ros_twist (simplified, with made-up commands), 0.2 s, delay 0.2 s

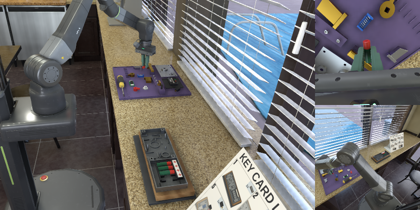R 570 312 936, 1 -1 -100, -73 68 -1, 12. Base. Camera 261 -1140 1544, 23 83 -51, 97 -24 5

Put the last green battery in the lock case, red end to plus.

twist: {linear: {x: -0.015, y: -0.154, z: 0.021}, angular: {x: -0.03, y: -0.01, z: -0.72}}
gripper: {position: 0.000}
cmd_vel: {linear: {x: 0.000, y: 0.000}, angular: {z: 0.00}}
